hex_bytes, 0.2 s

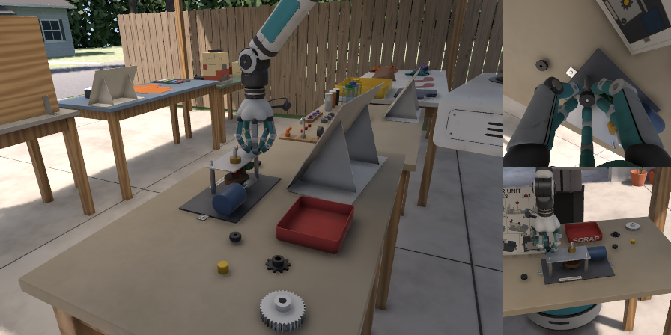R 5 330 989, 0 100 0, -64 0 -77, 33, tips 0 -25 146, 24 -7 146, 14 20 147, -15 20 147, -23 -7 146. Camera 438, -1 37 93, 100 3 0

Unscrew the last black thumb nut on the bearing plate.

8008008007FA805CF8C91800800800800800800800800800800800800800800800
